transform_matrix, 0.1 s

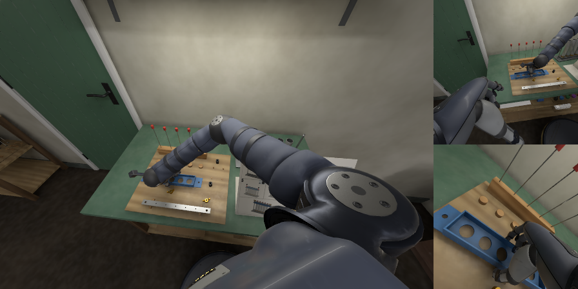R 560 -70 29, 0 0 -100, 76 -65 0, 41, tips 15 8 124, 16 85 126, 6 43 74, -10 40 66, -21 39 59. L 401 341 332, -25 -43 -87, -87 50 0, 72, tips 15 12 123, 16 -105 124, 6 -43 74, -10 -40 66, -22 -39 60. Base. Head -35 47. Camera 116 -46 690, 56 -39 -73, -57 -82 0
right matrix: 0.653 0.757 0.001 0.560 0.757 -0.653 0.002 -0.070 0.003 -0.001 -1.000 0.029; gripper: 0.041; thumb: 0.015 0.008 0.124; index: 0.016 0.085 0.126; middle: 0.006 0.043 0.074; ring: -0.010 0.040 0.066; little: -0.021 0.039 0.059
left matrix: -0.432 -0.867 -0.247 0.401 -0.753 0.498 -0.429 0.341 0.495 0.000 -0.869 0.332; gripper: 0.072; thumb: 0.015 0.012 0.123; index: 0.016 -0.105 0.124; middle: 0.006 -0.043 0.074; ring: -0.010 -0.040 0.066; little: -0.022 -0.039 0.060
base: 0.000 0.000 0.000
head: -0.609 0.820

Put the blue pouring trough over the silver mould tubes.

right matrix: 0.653 0.757 0.002 0.560 0.757 -0.653 0.002 -0.071 0.003 0.000 -1.000 0.029; gripper: 0.040; thumb: 0.015 0.010 0.124; index: 0.015 0.084 0.126; middle: 0.006 0.044 0.073
left matrix: -0.432 -0.867 -0.247 0.400 -0.753 0.498 -0.430 0.341 0.496 0.000 -0.868 0.333; index: 0.016 -0.106 0.124
